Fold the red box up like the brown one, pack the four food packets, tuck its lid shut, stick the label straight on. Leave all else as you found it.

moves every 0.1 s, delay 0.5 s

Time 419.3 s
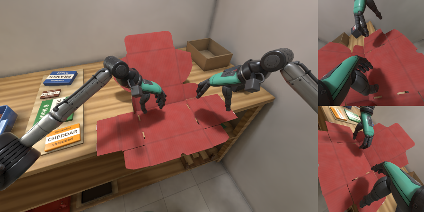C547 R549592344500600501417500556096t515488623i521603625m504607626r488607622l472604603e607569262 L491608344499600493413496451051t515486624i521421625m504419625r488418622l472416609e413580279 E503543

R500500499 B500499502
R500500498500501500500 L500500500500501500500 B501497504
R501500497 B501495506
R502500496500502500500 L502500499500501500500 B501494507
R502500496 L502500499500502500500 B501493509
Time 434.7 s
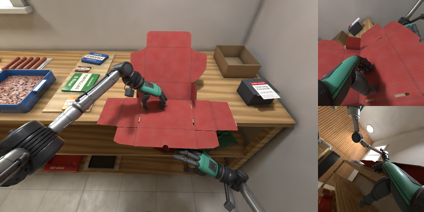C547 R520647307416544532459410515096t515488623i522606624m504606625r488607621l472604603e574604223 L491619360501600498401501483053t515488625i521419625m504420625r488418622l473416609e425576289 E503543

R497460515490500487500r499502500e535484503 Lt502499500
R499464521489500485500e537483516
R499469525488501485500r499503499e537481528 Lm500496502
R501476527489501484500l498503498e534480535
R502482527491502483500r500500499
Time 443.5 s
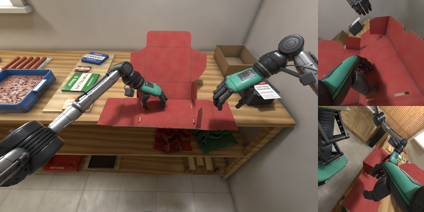C547 R560593335491600499400491498053t515513625i521581625m504581625r488581622l473584610e607569262 L491618360501600498401501483053t515487625i521419625m504419625r488418622l473416609e425576289 E503543

R499542466503500517500
R496546468505499518500
R496548473507500521500
R497546481508504524500
R497542490509507526500
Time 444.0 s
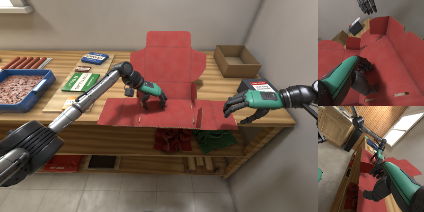C547 R565603325459591511412458523053t515513625i521581625m504581625r488581622l473584610e613576236 L491618360501600498401501483053t515487625i521419625m504419625r488418622l473416609e425576289 E503543

R498538497509509526500
R497536502509509526500
R497535506509509525500 Lt501502500
R495533511509509523500
R493527519506507517500
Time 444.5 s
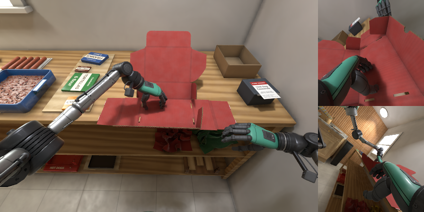C547 R563624313430567524436426519053t515513625i521581625m504581625r488581622l473584610e599591223 L491618360501600498401501483053t515487625i521419625m504419625r488418622l473416609e425576289 E503543

R490519527504504511500 Lm500493502
R490512533
R492507532
R498497521498500497500
R505488508497500496500
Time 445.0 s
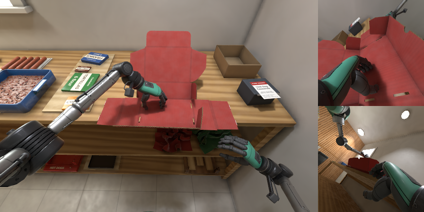C547 R560639317415528544475404512053t515513625i521581625m504581625r488581622l473584610e582601237 L491618360501600498401501483053t515487624i521419625m504419625r488418622l473416609e425576289 E503543

R509482500497501495500e512510460
R509479499497501495500
R509476503496498492500
R510471510494495489500r500501500
R508466518493492486500
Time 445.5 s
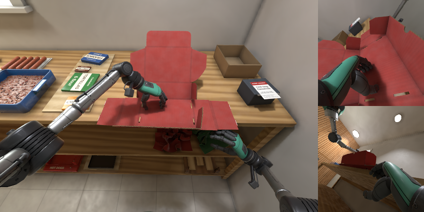C547 R557640329415526545477403512053t515513625i521581625m504581625r488581622l473584610e579596255 L491618360501600498401501483053t515487624i521419625m504419625r488418622l473416609e425576288 E503543

R504464523493490486500
R500463526494488486500
R497464527495489486500 Lt499504500m502496501
R493465527495489485500 Lm502497501
R489467526495489484500m500502500 Lt499505500m502498501
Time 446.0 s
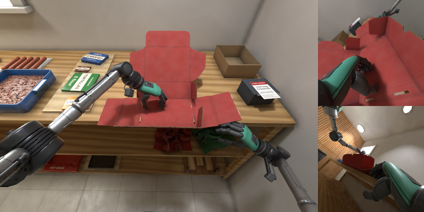C547 R562627331418543538460410518053t515513625i521581625m504580625r488581622l473584610e588597241 L491618361501600499402501483053t516486624i521419625m503418625r488418622l473416609e425576289 E503543

R486467525496489484500
R482467522497490484500 Lt498505501m501499502
R477468519498491485500e502477529 Lm501499502
R471469515498492485500 Lt498505501m501500502
R465473511498495488500m500502501
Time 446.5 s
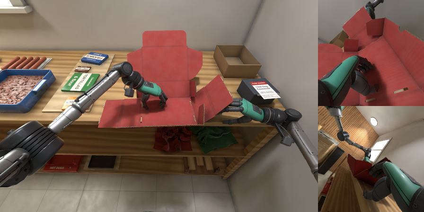C547 R560610343427566517436425514053t515513625i521581625m504580625r488582622l473584610e596587255 L491618360502600498402501482053t516486624i521419625m504416625r488418622l473416609e425576288 E503543

R459479507499498490500 Lt497505500m501500501
R455489505500500494500
R454498505500500496500m500502500
R476506503500500500500m500501500 Lm501500501
R511510500500501502500m500499500 Lt499501500i500501500
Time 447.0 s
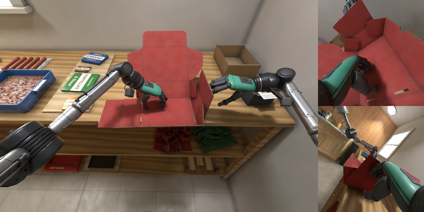C547 R548595351445583504417444506053t515513625i521581625m504581625r488582622l473584610e595577269 L491618360501600498402501483054t516487625i521419625m504418626r488418622l473416609e425576289 E503543

R540513497500501504500m500499500 Lt500495500i500503500m500502500
R549514496500500505500 Lt500491499i500505499m500503499
R546520495500501508500
R540528494501504511500 Lt500493499i500501500m500503500
R534530486502507514500m500500499 Lt500495500i500499501
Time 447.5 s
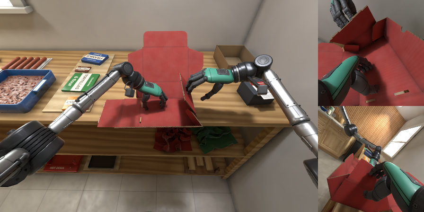C547 R536594351449586504414449506054t515513625i521581625m504582626r488582622l473584610e592578271 L492619360501600498402501483054t516488625i521419625m504418625r488418622l473416609e425576289 E503543

R529525475502509515500e511517462 Lt500497500i500498501m500502501
R526519465502509515500 Lt500498500i500497500
R524515460503510514500 Lt500499500
R518510469502507510500 Lm500501500
R509505485501504505500
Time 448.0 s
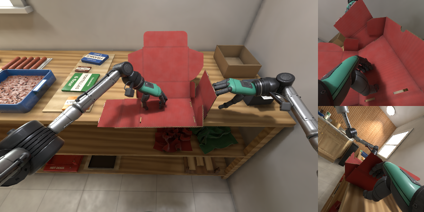C547 R555603349438578507422438509053t515513625i521581625m504581626r488582622l473584610e596579266 L491619360501600498401500483050t515486624i521423625m504418624r488418622l473416609e425576289 E503543

R501501498 Lt500499500i500499500
Lm500500501
hold
hold
R502498500499499499500 L498509499i500498501
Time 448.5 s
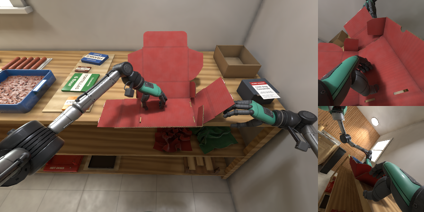C547 R567610333425562521440422516053t515513625i521581625m504581625r488582622l473584610e600588244 L491619360501600498401500483052t515487624i521421625m504419624r488418622l473416609e425576289 E503543

R512485492497499493500 L498494500498499501500
R522470483495498485500 L498476501498498501500
R523459478494498479500 L500459502499497501500t500501501i500499500
R514456481493497476500e535460484 L500453500499498502500
R490461496493497476500e526463502 L498454497499498502500t500501500
R467470512493498477500 L494457494499499501500
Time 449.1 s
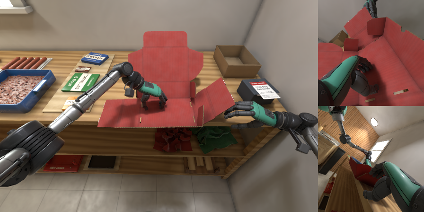C547 R567609332425563520439422516053t515513625i521581625m504581625r488582622l473584610e602587242 L491619360501600498401500483052t515487624i521421625m504419625r488418622l473416609e425576289 E503543

R452478523494498479500 L487467484499502500500
R449482526495498481500 L479479473499505500500
R448483526495498483500 L475491465500506500500
R448484525495499483500 L474497462500507499500
R448486526496499483500 L473500462500507499500
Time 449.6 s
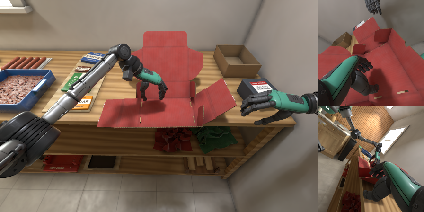C547 R572591325453588509414452520053t515513625i521581625m504581625r488582622l473584610e616570240 L490599359498600496402497479053t515487624i521419626m504419625r488418622l473416609e422569292 E503543

R449491527496499484500 L473501462500507499500
R453504527497499487500 L473501462500507500500
R459518527498499490500 L473501462500508499500
R468533526499499494500 L473500462500508499500
R476542524 L473501462500508499500e467492468
